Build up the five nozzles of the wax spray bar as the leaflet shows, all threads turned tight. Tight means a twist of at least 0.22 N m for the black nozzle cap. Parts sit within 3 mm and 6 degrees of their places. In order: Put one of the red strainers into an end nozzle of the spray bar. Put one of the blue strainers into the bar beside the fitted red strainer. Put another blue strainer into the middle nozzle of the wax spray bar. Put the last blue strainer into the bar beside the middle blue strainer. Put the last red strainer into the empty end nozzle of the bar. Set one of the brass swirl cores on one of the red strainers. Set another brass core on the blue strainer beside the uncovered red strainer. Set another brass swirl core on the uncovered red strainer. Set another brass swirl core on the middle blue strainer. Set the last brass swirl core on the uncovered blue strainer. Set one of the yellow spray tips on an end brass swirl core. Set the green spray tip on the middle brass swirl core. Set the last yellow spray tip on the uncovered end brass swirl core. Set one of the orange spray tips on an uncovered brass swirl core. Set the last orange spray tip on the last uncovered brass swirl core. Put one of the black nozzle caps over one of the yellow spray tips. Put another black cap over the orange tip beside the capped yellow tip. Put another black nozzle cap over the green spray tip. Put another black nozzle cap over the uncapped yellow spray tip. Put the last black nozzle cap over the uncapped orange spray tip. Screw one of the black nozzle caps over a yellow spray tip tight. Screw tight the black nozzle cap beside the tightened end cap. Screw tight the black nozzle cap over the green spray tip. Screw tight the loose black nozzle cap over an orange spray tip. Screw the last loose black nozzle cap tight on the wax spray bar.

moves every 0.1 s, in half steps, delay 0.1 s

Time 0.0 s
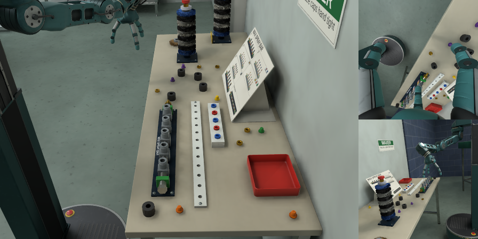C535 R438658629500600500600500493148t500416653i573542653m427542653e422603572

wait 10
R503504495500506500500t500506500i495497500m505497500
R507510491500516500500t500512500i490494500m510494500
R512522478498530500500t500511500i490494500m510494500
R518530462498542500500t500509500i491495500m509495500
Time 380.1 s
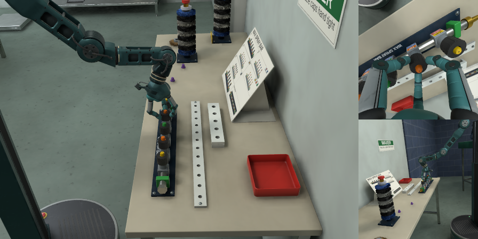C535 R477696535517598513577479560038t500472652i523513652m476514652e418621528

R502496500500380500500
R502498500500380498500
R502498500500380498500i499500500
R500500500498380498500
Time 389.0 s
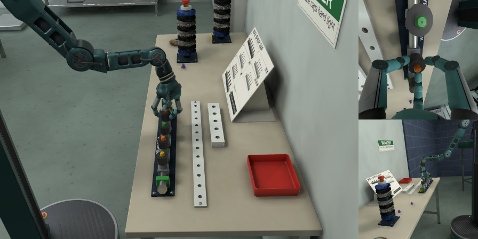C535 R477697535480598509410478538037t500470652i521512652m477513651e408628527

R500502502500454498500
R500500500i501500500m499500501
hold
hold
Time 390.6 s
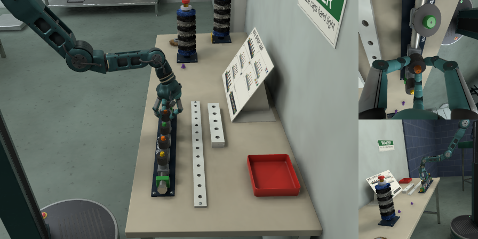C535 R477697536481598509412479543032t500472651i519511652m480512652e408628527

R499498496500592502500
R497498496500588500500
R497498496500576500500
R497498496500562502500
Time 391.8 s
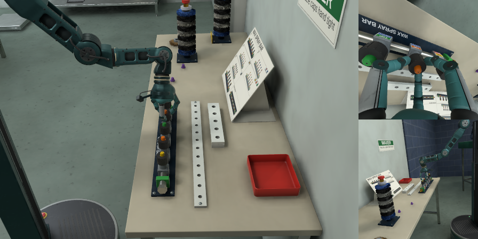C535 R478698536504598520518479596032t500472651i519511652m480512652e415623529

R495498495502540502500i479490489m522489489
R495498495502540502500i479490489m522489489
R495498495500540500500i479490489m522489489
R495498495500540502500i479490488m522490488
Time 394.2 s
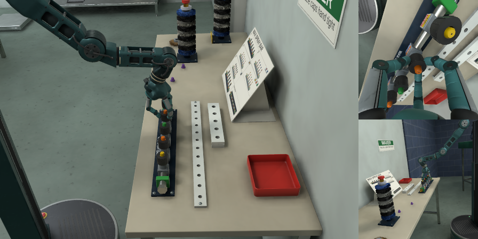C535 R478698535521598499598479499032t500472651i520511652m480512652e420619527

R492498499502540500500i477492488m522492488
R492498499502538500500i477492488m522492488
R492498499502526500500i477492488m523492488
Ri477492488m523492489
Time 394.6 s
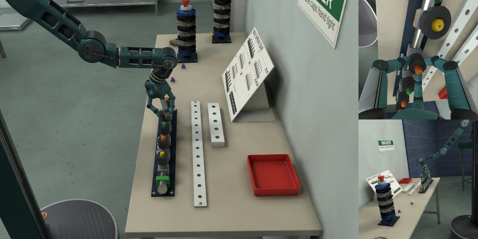C535 R478698535520598494594479473032t500472651i520511652m480512652e419620526

Ri477492488m523492489
Ri477492488m523492489
R498498498500500500500i477492488m523492488
Ri477492488m523492488
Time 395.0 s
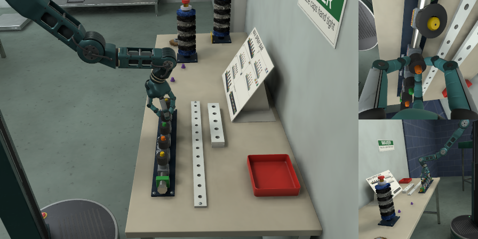C535 R478698535521598493593478469032t500472651i520511652m480512652e419620526

Ri477492488m523493488
Ri477492488m523493488
R498498498500500500500i477492488m523493488
Ri477492488m523493488
Ri477492488m523493488
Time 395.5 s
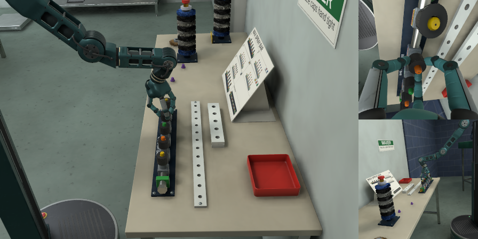C535 R478698535520598493593478470032t500472651i520511652m480511652e420619526

Rt500513495i477492488m523493488
Ri478491489m521491489
Rt500506498i489496496m511497496
Rt500499500i500500501m500500501
Ri501500500m499500500
Rt500499500i501501500m499501500
R500502500t500498500i501501499m498501499
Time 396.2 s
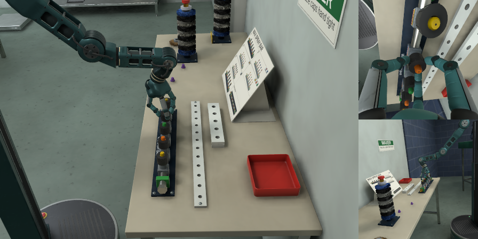C535 R478697535520598492593478470036t500470652i522512653m479512653e420619526

Rt500497500i502501499m497502499
Rt500496500i506504499m493504500
hold
Rt500500501
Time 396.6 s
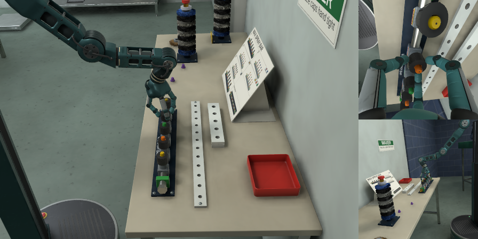C535 R478698535520598492593478470043t500467652i525514652m476514652e420619526

hold
R498498500502492500500
R494498501502478502500
R494500499500452502500
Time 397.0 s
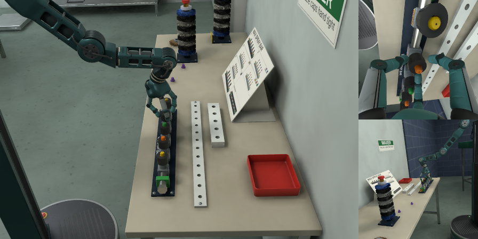C535 R478697535521598493593478471049t500467653i529517652m472516652e419620526

R498500498500422500500t500499500
R500498498500404500500
R500496500500400500500
R500478500500398500500
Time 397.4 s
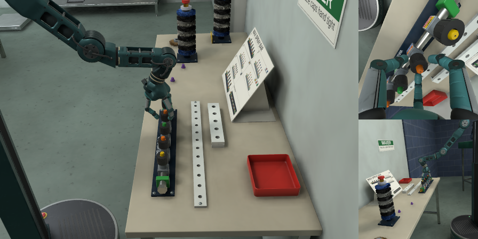C535 R477697535521598504596479518050t500467653i529517652m472516652e419620527

R500452502500394500500
R500440514500390500500
R499448533500386500500
R501466551500382500500
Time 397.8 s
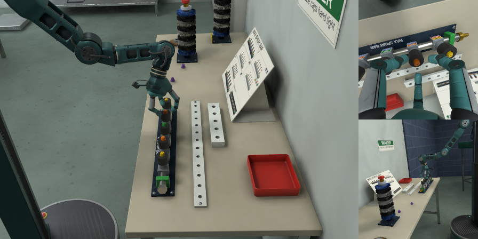C535 R477690536513598517559478578050t500466653i529517652m472516652e416622529

R500482561498382500500
R501494565500382500500
R501504565500382500500
R499518555500386500500
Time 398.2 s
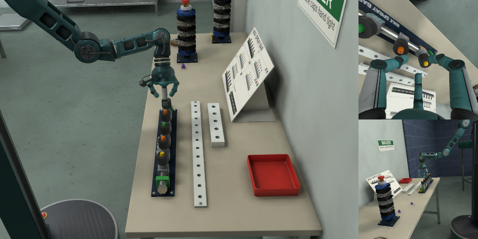C535 R477685548496598521482479596050t500466653i529517652m472516652e413623534

R499534543500392500500
R500544524502398500500
R500548510502404498500
R500536502502408498500
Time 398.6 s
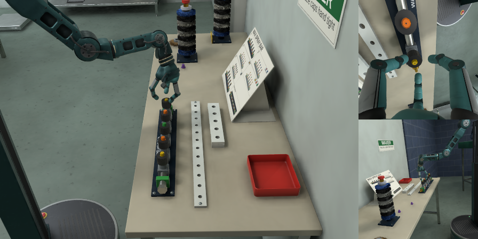C535 R477691557482598512420478556050t500466653i529517652m472516652e412624537

R500520500502410500500
R500506500502424500500
R500502500500448500500
R500500500500470500500
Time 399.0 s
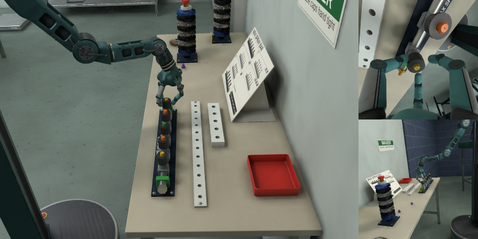C535 R477695557479598500402479499050t500466653i529517652m472516652e410625536

R500500500
hold
hold
Rt500501500
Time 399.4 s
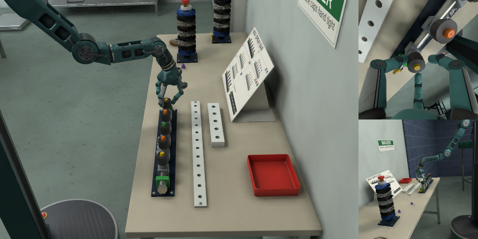C535 R477696557479598497403479486050t500466653i529517652m472516652e410625535

R502500500500504500500t500506500i496498501m504498500
R506502501500508500500
Rt500500499i496498500m504498500
Ri495497500m504498500
Rt500498500i495497500m504498500
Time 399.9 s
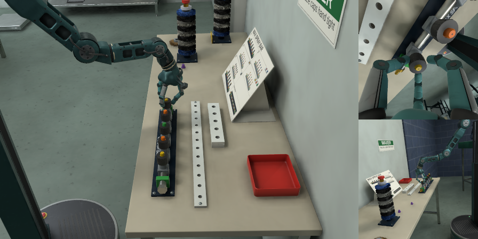C535 R478696557479598498403479489042t500470653i526515653m475514652e411624536

Ri495497500m504498500
Rt500499500i495497499m504498500
R500500500500504500500i500500499m504497500
R500500500500522500500t500503499i496498498m503498498
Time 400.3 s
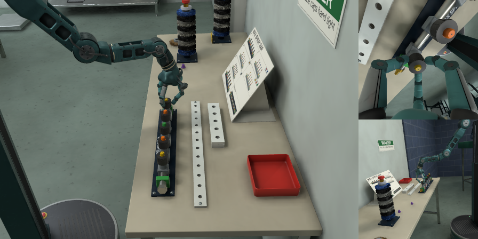C535 R478696557479598498403479489038t500468653i522513653m479512653e411624536

R500500500500546500500t500508498i491495496m508496496
R500500498500578500500t500511497i486492494m513493494
R502500498500602500500t500512496i484491493m515491493
R500500498498614500500t500510497i488493494m512493494
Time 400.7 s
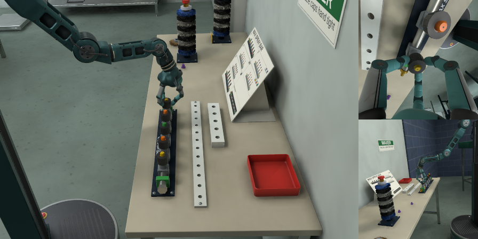C535 R478696557479598505404478519034t500470652i520511652m480512652e411624536

R500500498498618500500t500508498i490494496m511494495
R499500496500618500500t500509497i488493495m512493494
R499500496500618500500t500511496i487492493m514492493
R497500496500620500500i486492493
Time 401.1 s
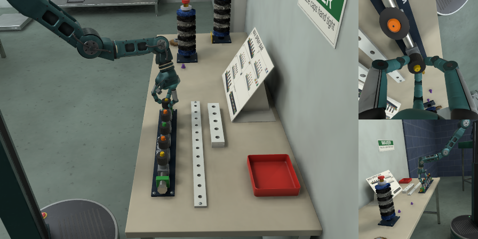C535 R478696557489598518448479583034t500470652i520511652m480512652e415621539

R497500496500618502500
R495500497500618502500
R495500497500618502500
R495498497500618502500
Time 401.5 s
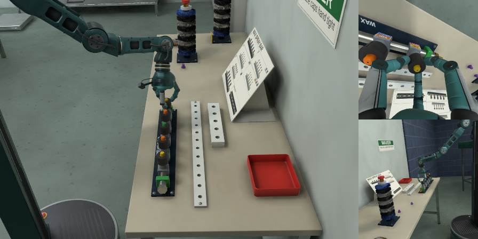C535 R478696557507598520527478594033t500471652i519511652m480512652e420616540

R493498497502618502500
R493500497502620502500
R494500499502620502500
R494500499502618502500
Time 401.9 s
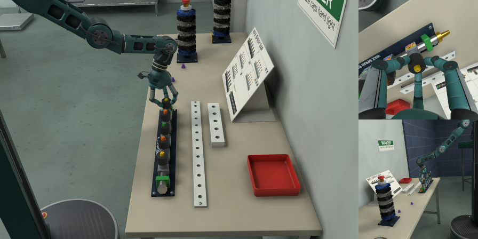C535 R479696557520598509587478543033t500471652i520511652m480512652e423613540

R494500501502618502500
R494500501502620502500i485492493m514491493
R494500503502620500500
R494500503504618499500
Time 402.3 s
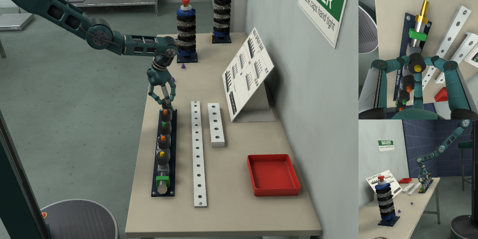C535 R479696556520598491591478464033t500471652i520511652m480511652e424613538

R494500503504620499500i484492493
R497500505502620500500i484492493
R497500505502620500500i484492492m513492493
R499500504502618498500i484492492
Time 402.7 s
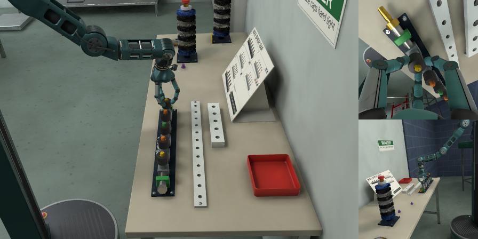C535 R478696556507598479534478409033t500470652i520512652m481511652e419619535

R499500504502618498500i484492492
R499500504502620498500i484493493
R501500504502618498500i484493493
R501500504502600498500i484493493
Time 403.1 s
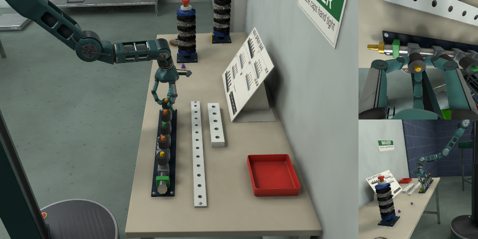C535 R478696556489597480455478413033t500470652i520511652m481511652e414623534

R503500504502576498500i484493493
R503498504500544498500i484493493
R503498504500518498500i484493493
Ri485493493
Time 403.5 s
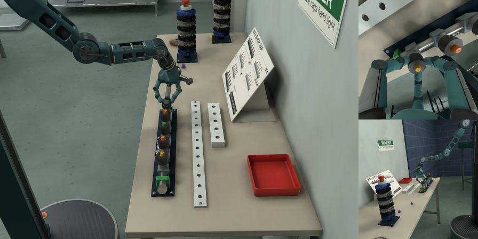C535 R478696556481598489416478450033t500470652i520511652m481511652e412624535

Rt500510497i486494494m512493495
Rt500508498i489495495m509494496
R503498504500502500500t500503500i496498499m503498499
R503500504500506500500t500499500i501500500m500500499
Rm499501500
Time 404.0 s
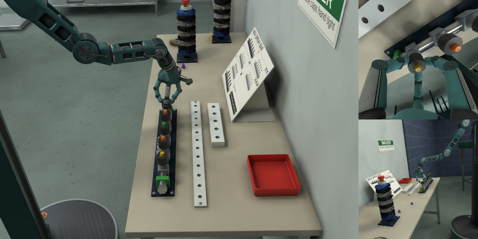C535 R478696556481598489415479452034t500470652i520512652m480511652e411624535

R500500502500498500500t500498499i501501499m499501499
R500500502500478500500t500498500m499501500
R500498502500452500500t500498500i501500500
R500496502500422500500t500501500
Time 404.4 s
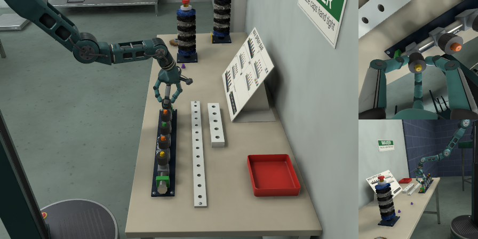C535 R478696557482598489417478449039t500468652i523513652m478512652e412624535

R498496500502398500500t500502500
R498496500502384500500t500504500
R498494500500380500500
R500496502500380500500i499499499
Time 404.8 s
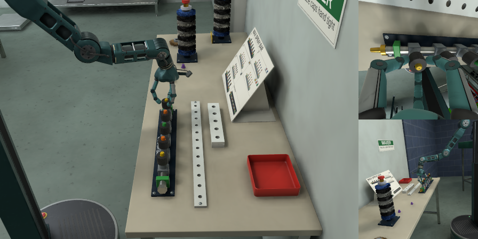C535 R477696557493598480466479409039t500469652i524514653m478513652e413623534

R498498500500380500500
R500500500500380502500i498499499
R498502498500380502500i498499499
R498502500500382502500
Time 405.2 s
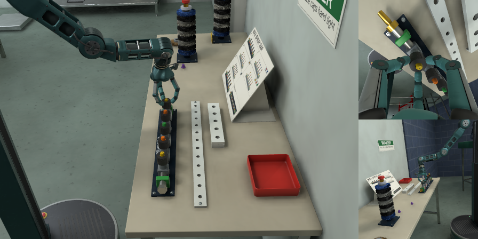C535 R478695556510598481546478414038t500471652i524514652m478513652e418619535

R498504498500382500500
R500504498500382500500i497499499
R498504498500380500500
R500500500500380500500
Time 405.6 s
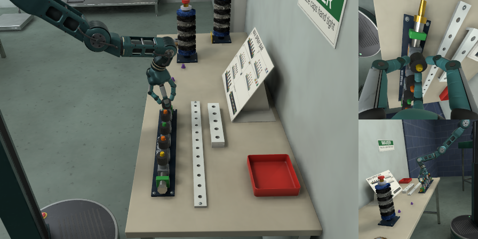C535 R478696556521598495595478476038t500471652i524514652m478513652e423614537

R498500500500380500500i497498499
R500498500500380500500
R500498500498380500500
R500496500498380500500
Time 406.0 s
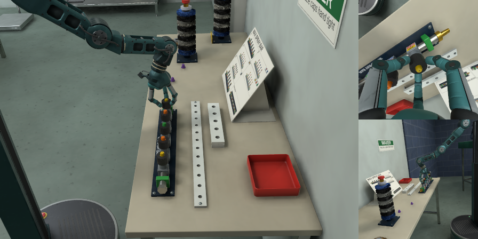C535 R478696557518598513580478555038t500471652i523513652m477513653e423613539

R502494500500380500500m501499499
R502494500500380500500
R502496500500380498500m502499499
R502500502500382498500i499499500m502499499
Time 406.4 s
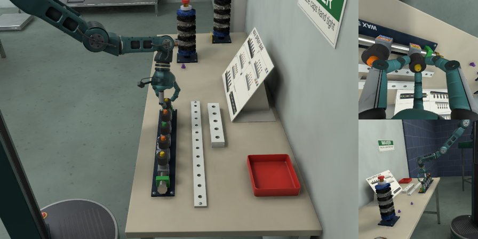C535 R478695557502598521512479597037t500471652i522513652m476514652e419617540

R502500502500382500500
R500502502500380500500m502499499
R500504502502380500500m502499499
R500506502502380500500m502499499
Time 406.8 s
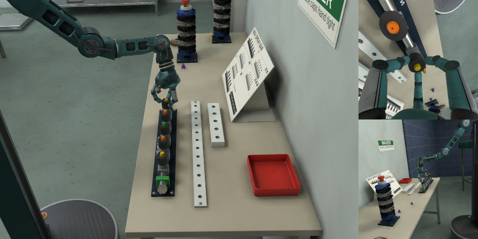C535 R478695557485598516436479574037t500471652i522513652m477513652e414621538

R500504502500384498500i501501500
R500504502500400498500m502499500
R500504502500422500500t500501499
R500502500500454500500
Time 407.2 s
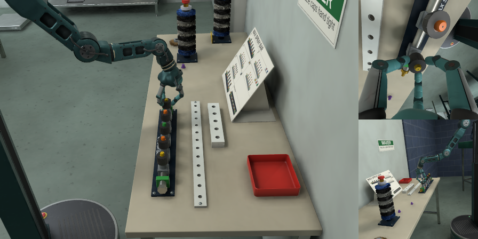C535 R478696557479598501402479506037t500470652i522513652m478513651e411624536

hold
R500500498m500500501
hold
hold
Rm500500499
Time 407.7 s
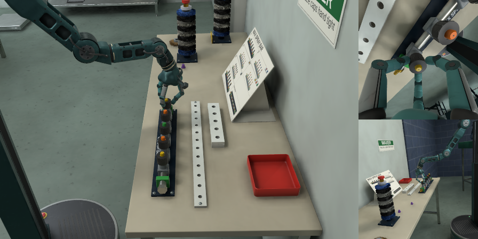C535 R478696557479598497403479486037t500471651i523513652m478513652e411624536

R500500500500502500500t500497501i497498500m505497500
R500500500500506500500m504498500
R498500498500506500500i499500500m499500500
R500502498500504500500t500504499i495497498m505497497
R500502500t500509497i490494495m511494494
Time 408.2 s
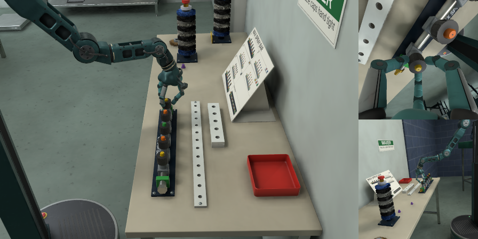C535 R478696557479598497403479489038t500468652i522513652m479512653e411625536

Rt500512496i486492493m515491492
R502500500500512500500m514492493
R502498500500534500500
R500498498500564500500t500509497
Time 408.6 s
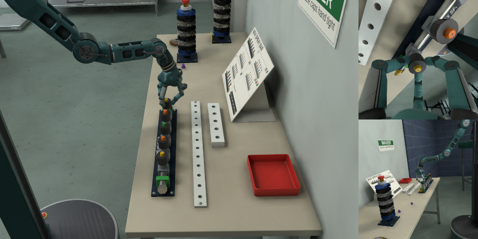C535 R478697557479598498403479492033t500471651i520512651m480511651e411625536

R500498498500592500500
R500500498500608500500
R499500496500616500500
R497498496500618500500
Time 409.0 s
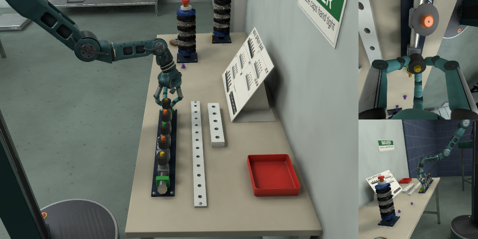C535 R478697557481598510414479547033t500471651i520512651m480511651e412623537

R497500496500620500500
R497500496500618502500
R497498496500618502500
R495498497500618502500
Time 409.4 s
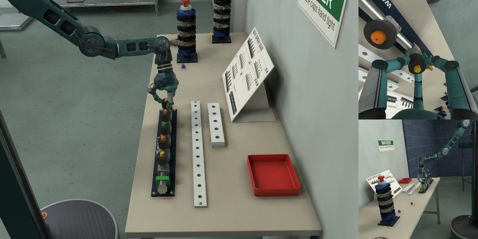C535 R478697557496598521477479595033t500471651i520512651m480512652e416620539

R495500497500618502500
R493500497500618502500
R493498497500620502500
R494498499502620502500
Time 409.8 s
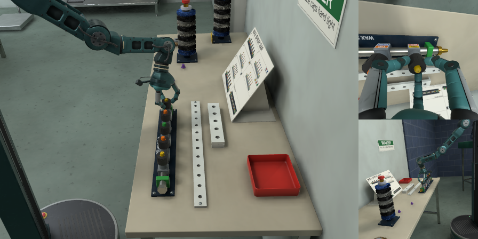C535 R478697557513598517554479581033t500472651i520512651m480512652e422614540

R494500499502620502500
R494500499502618502500i487494494m515492493
R494498501502618502500i486494494m515492493
R494500501502618502500i486494494m515493493
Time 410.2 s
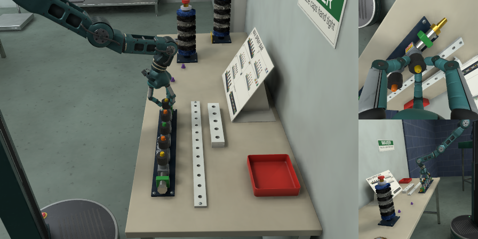C535 R479697557522598502597478514033t500472651i521512651m480512652e424612539

R494500501504620499500i486494494m515493493
R494500503504620499500i486494494m515493493
R494500503502620500500i486494494m514493493
R496500503502620500500i485494493m514493493
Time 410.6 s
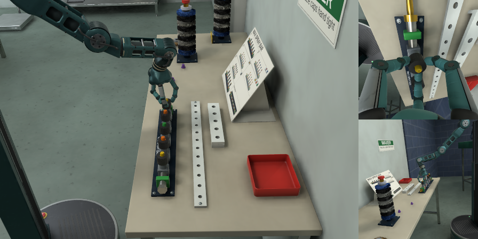C535 R479697556517598486575478438033t500472651i521512651m480511652e422616536

R496500503502618500500i485494493m514494493
R498500502502618500500i485494493m514494493
R498500502502620498500i486494494m514494494
R498500502502620498500i486494494m514494494
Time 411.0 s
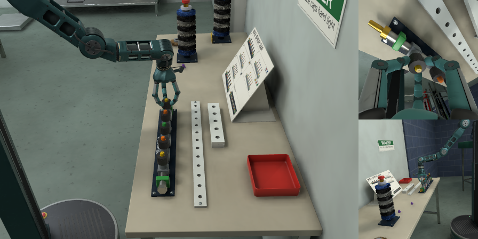C535 R478697556500598478505478403033t500471651i521512651m481511651e417620535

R500500502502618498500i486494494m514494494
R500500502502608498500i486494494m514494494
R500500502500590498500i486494494m514494493
R500498502500562498500i486494494m514494493
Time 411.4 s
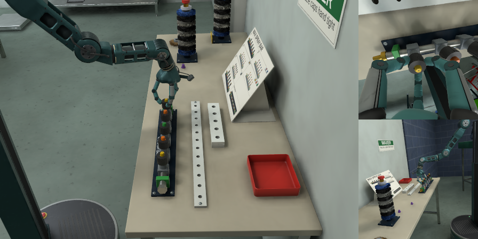C535 R478697556484598485433478429033t500471651i520512651m481511652e413624534

R500498502500530498500i486494494m514494493
Ri486494494m514494493
Ri486494494m514494493
Ri486494494m514494493
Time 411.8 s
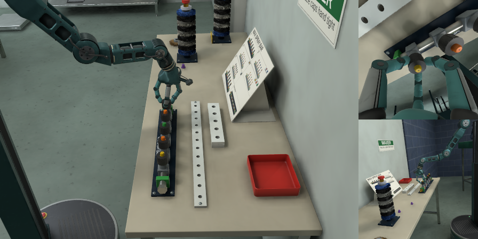C535 R478697556482598489415479451033t500471651i520512651m481511652e411625535

Ri486494494m514494493
Ri486494494m514494494
R500498502i486494494m514495494
Ri486494494m514495494
Ri486494494m515495493
Ri486494494m515495493
Ri486494494m515495493
Rt500507498i489496496m511496496
R500498502500504500500t500502500i496499499m504499499
R500498502500508500500t500499500i501500500m499500500
R500498502t500499500
R500498502500498500500t500498499i501501499m499501499
